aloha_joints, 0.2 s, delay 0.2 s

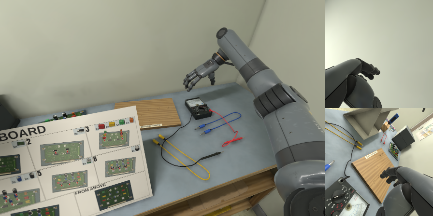R joints 67 57 -31 45 101 -96 -92, 672 -410 148, 23 -1 -97, 0 100 -1, 96, tips 17 -25 116, 30 118 116, 6 119 117, -19 119 114. L joints 35 79 -11 119 18 -47 42, 645 322 453, 85 26 -46, -52 30 -80, 96, tips 17 13 122, 29 -106 123, 6 -107 125, -18 -107 121. Torso joints 600. Base. Head -18 39. Camera 132 -27 516, 74 -25 -63, -32 -95 0
[0.614, 1.377, -0.193, 2.075, 0.314, -0.824, 0.734, 1.00, 0.017, 0.013, 0.122, 0.029, -0.106, 0.123, 0.006, -0.107, 0.125, -0.018, -0.107, 0.121, 1.166, 0.995, -0.541, 0.789, 1.757, -1.683, -1.604, 1.00, 0.017, -0.025, 0.116, 0.030, 0.118, 0.116, 0.006, 0.119, 0.117, -0.019, 0.119, 0.114, 0.600, 0.000, 0.000, 0.000, -0.321, 0.679]

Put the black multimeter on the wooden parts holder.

[0.610, 1.375, -0.193, 2.076, 0.310, -0.823, 0.736, 1.00, 0.017, 0.013, 0.122, 0.029, -0.106, 0.123, 0.006, -0.107, 0.125, -0.018, -0.107, 0.121, 1.139, 0.984, -0.539, 0.789, 1.750, -1.655, -1.614, 1.00, 0.017, -0.022, 0.117, 0.030, 0.115, 0.118, 0.006, 0.115, 0.119, -0.019, 0.115, 0.116, 0.600, 0.000, 0.000, 0.000, -0.322, 0.679]
